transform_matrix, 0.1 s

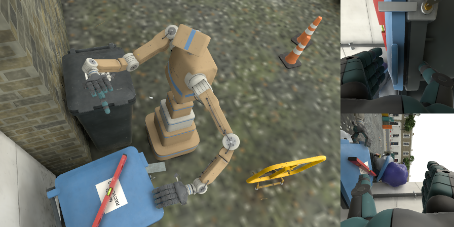R 611 220 1378, -13 99 5, 1 -5 100, 156, tips 0 -96 181, 43 93 184, 14 93 184, -14 93 184, -43 93 184. L 452 751 1038, 100 -1 -4, -4 -1 -100, 97, tips 0 71 179, 43 -51 184, 14 -51 184, -14 -51 184, -43 -51 184. Camera 608 943 2499, -25 -43 -87, -94 32 11
right matrix: -0.992 0.010 -0.127 0.611 -0.128 -0.053 0.990 0.220 0.003 0.999 0.054 1.378; gripper: 0.156; thumb: 0.000 -0.096 0.181; index: 0.043 0.093 0.184; middle: 0.014 0.093 0.184; ring: -0.014 0.093 0.184; little: -0.043 0.093 0.184
left matrix: -0.013 -0.041 0.999 0.452 -1.000 -0.014 -0.014 0.751 0.015 -0.999 -0.041 1.038; gripper: 0.097; thumb: 0.000 0.071 0.179; index: 0.043 -0.051 0.184; middle: 0.014 -0.051 0.184; ring: -0.014 -0.051 0.184; little: -0.043 -0.051 0.184

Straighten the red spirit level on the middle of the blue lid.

right matrix: -0.992 0.009 -0.128 0.610 -0.128 -0.054 0.990 0.219 0.002 0.998 0.055 1.378; thumb: 0.000 -0.098 0.180
left matrix: -0.057 -0.032 0.998 0.450 -0.998 -0.004 -0.057 0.776 0.006 -0.999 -0.032 1.053; gripper: 0.082; thumb: 0.000 0.027 0.176; index: 0.043 -0.050 0.183; middle: 0.014 -0.050 0.183; ring: -0.014 -0.050 0.183; little: -0.043 -0.050 0.183
